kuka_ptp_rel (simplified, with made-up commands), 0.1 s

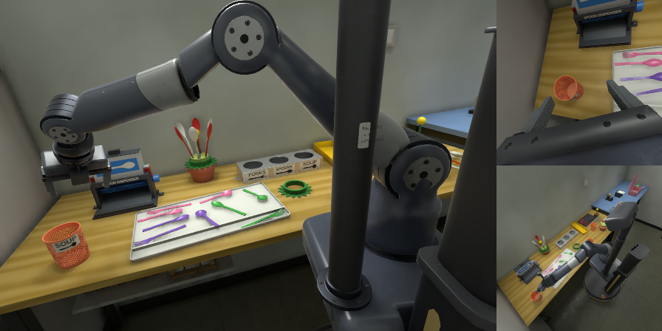R joints -88 55 47 -31 53 70, 182 701 218, 44 43 -79, 55 -82 -14, 96. Torso joints 468. Base. Camera -375 298 468, 92 0 -39, -4 -99 -9

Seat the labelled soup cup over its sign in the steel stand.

PTP_REL {A1 -1.60, A2 1.84, A3 -1.35, A4 -3.28, A5 -0.85, A6 -0.06}
